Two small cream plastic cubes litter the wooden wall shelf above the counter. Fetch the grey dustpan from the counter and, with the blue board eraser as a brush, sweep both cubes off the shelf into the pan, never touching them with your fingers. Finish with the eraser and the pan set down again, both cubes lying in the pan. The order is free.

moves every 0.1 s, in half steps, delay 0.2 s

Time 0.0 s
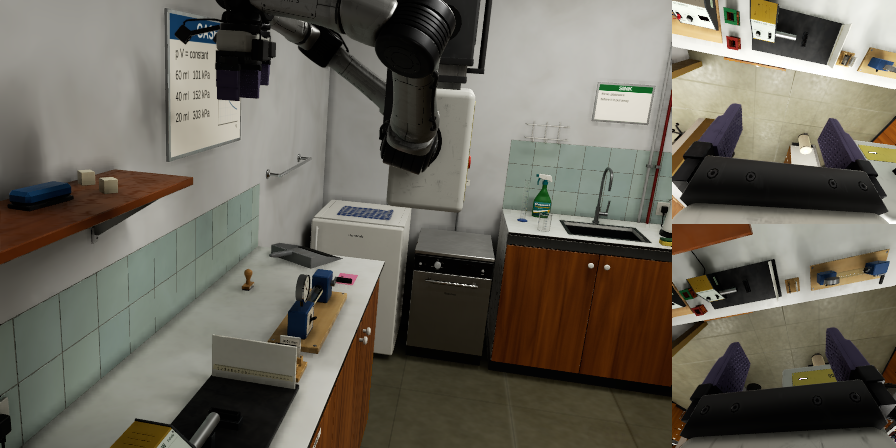C515 R450520632500600500520500598094e487491703 L457522529500600500520500598094e529491496

hold
E492500
E473498
E443496
E411494
E382493
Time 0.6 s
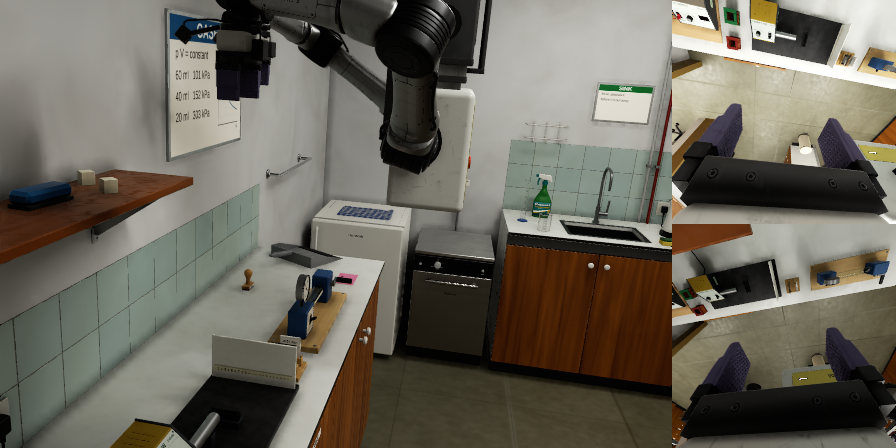C515 R450520632500600500520500598094e487491703 L457522529500600500520500598094e529491496

E359491
E344490
E339490
E343490
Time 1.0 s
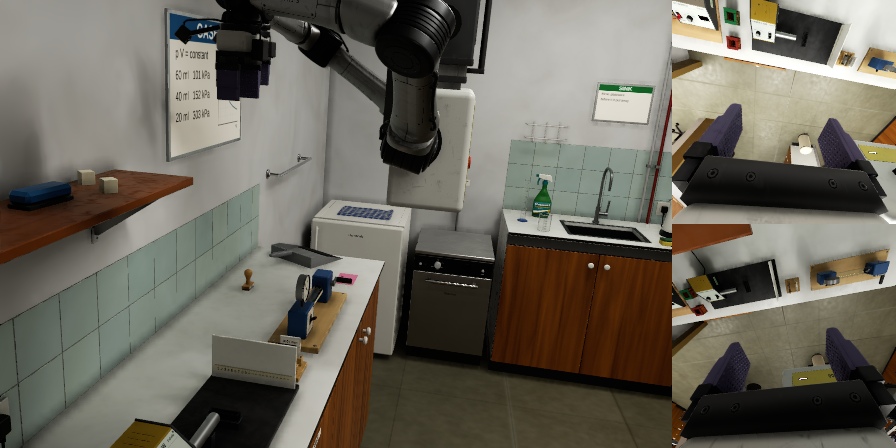C515 R450520632500600500520500598094e487491703 L457522529500600500520500598094e529491496

E356491
E379492
E408494
E443496
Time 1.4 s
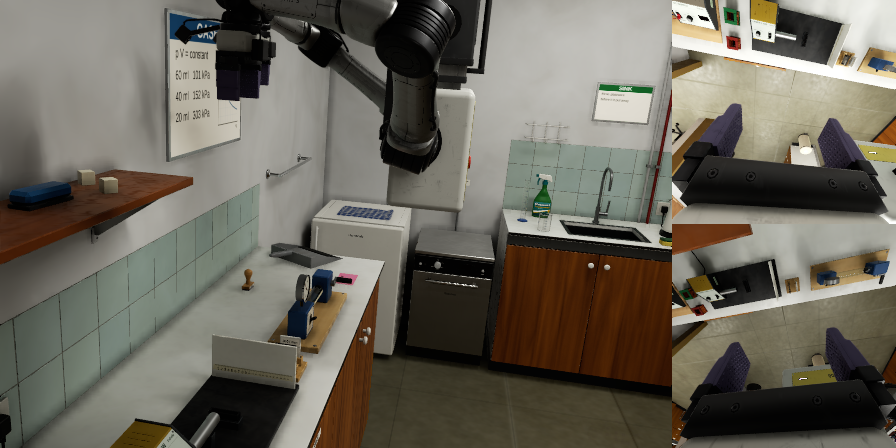C515 R450520632500600500520500598094e487491703 L457522529500600500520500598094e529491496

hold
hold
hold
hold
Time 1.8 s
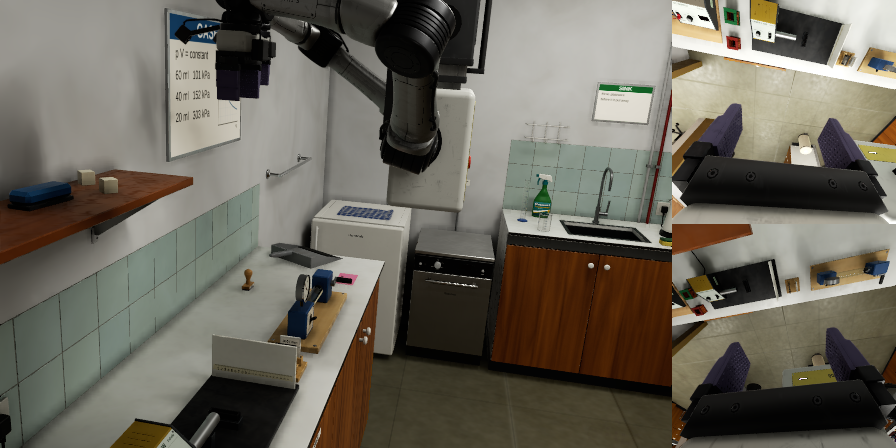C515 R450520632500600500520500598094e487491703 L457522529500600500520500598094e529491496

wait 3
B500498497
B500494492
B500489485
B500483478
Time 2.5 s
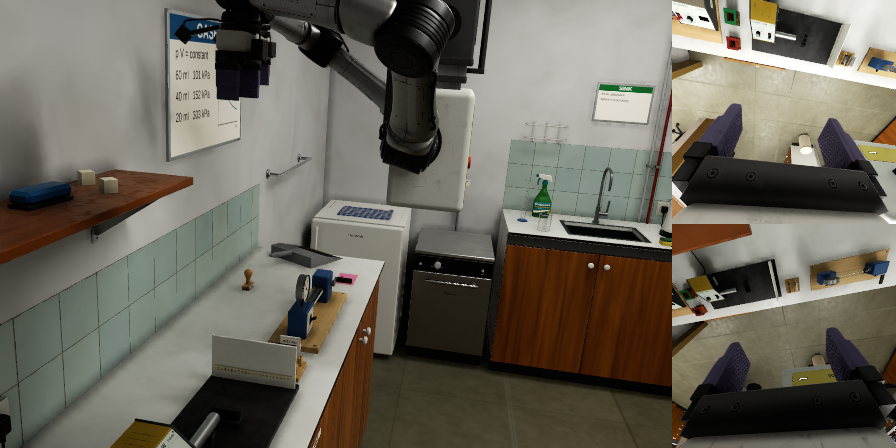C515 R450520633500600500520500598094e487491703 L456522530500600500521500598094e529491496

B501477472
B501472465
B502467459
B504462453
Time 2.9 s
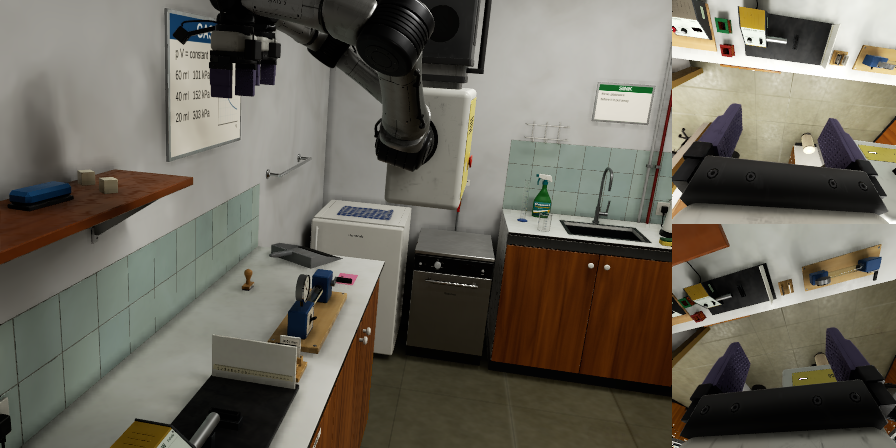C515 R452519649500600500527500596094e493491714 L451522546500600500527500596094e522491505

B505456448
B507451443
B511447438
B514443434
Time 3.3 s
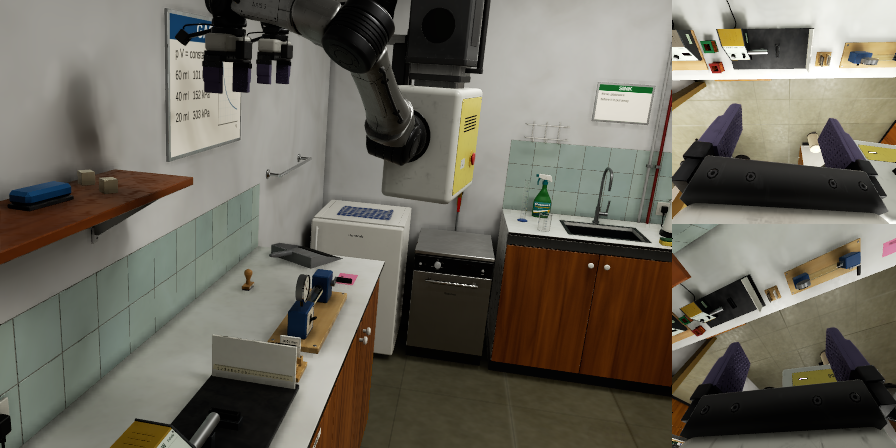C515 R458520681500600500541500591094e507491738 L443522579500600500541500591094e508491527

B518439431
B523437428
B527435425
B531434423
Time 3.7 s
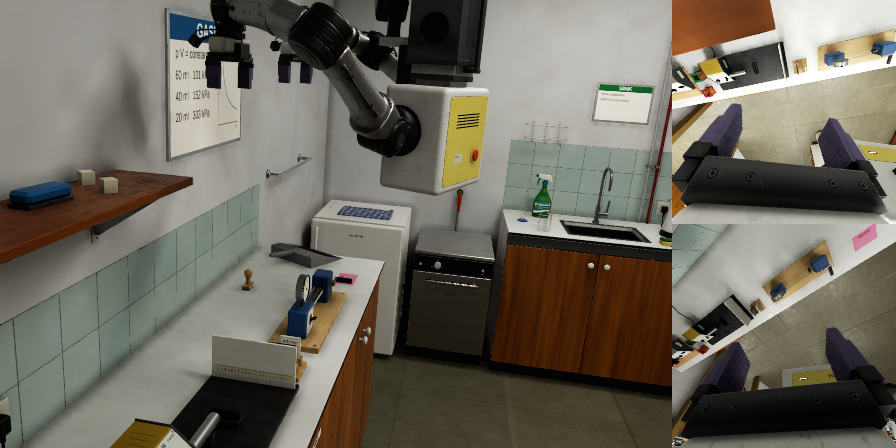C515 R471520727500600500558500582094e530491772 L435522630500600500558500582094e491491564

B535435422
B539436421
B544439421
B547443422
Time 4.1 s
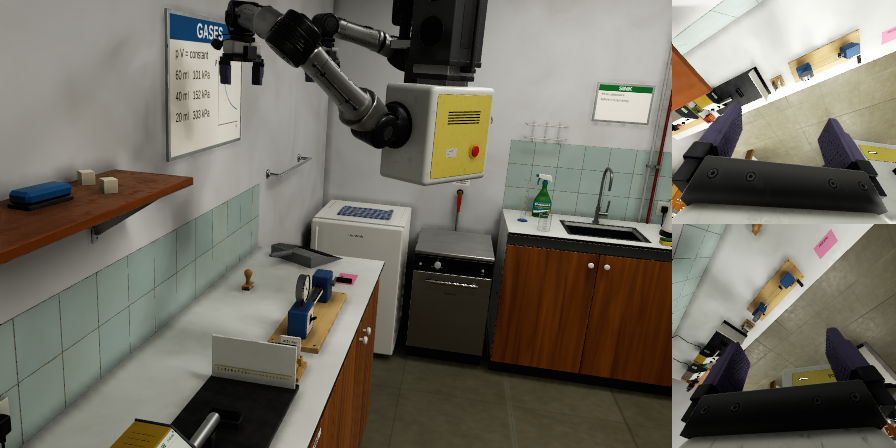C515 R490520779500600500575500566094e559491809 L434522693500600500575500566094e474491615

B548446423
B550450425
B551455427
B550461430
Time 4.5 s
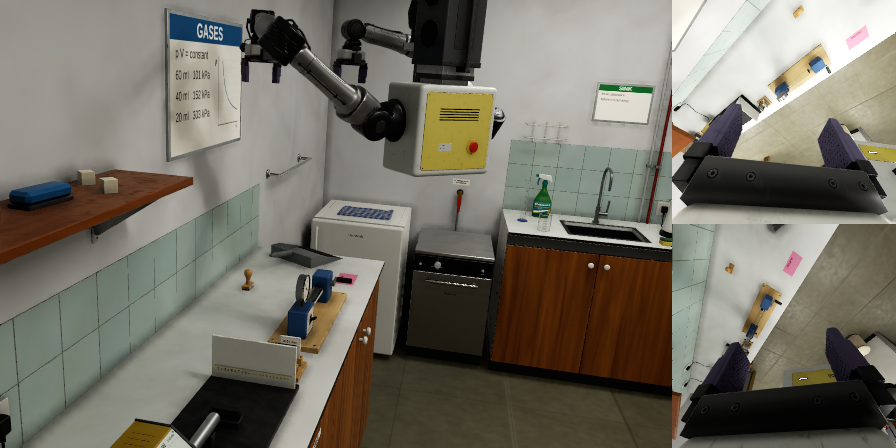C515 R512520822500600500587500550094e589491841 L439522749500600500587500550094e462491672

B548466434
B546471437
B543476442
B540480447
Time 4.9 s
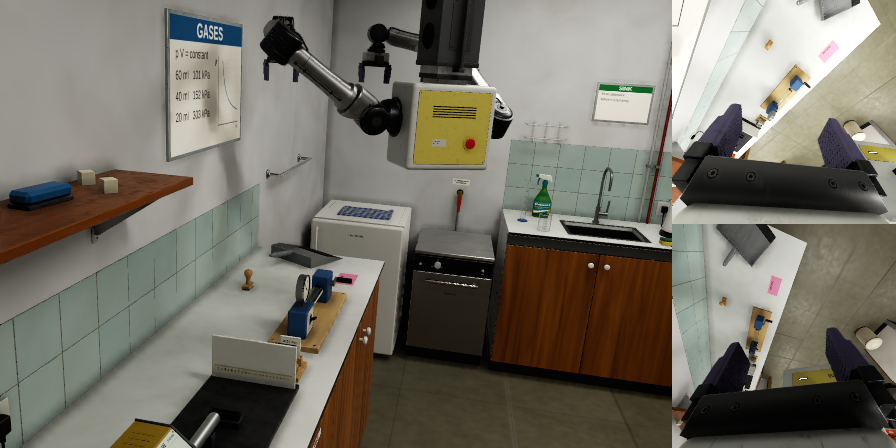C515 R540519866500600500596500529094e617491864 L452522812500600500596500529094e457491726

B536483452
B532487458
B526491464
B521493471
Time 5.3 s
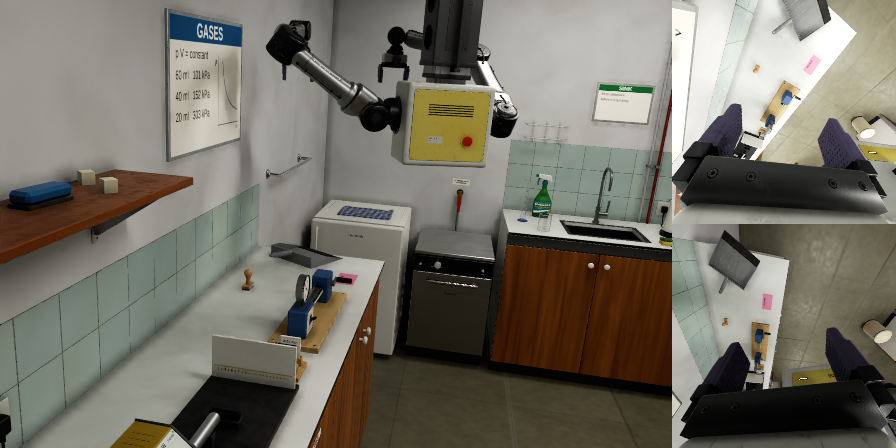C515 R559519891500600500599500514094e636491878 L465522850500600500599500514094e457491766

B517494477
B512496484
B507498490
hold
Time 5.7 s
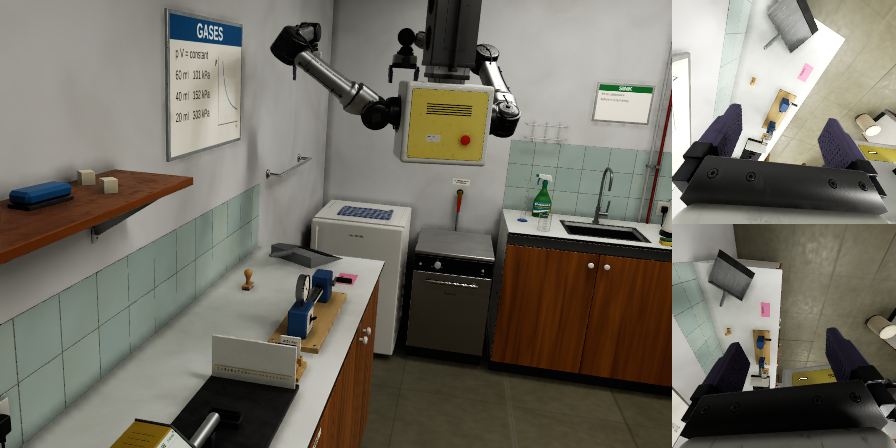C515 R569519901500600500600500506094e647491883 L472522868500600500600500506094e458491789

hold
hold
hold
hold
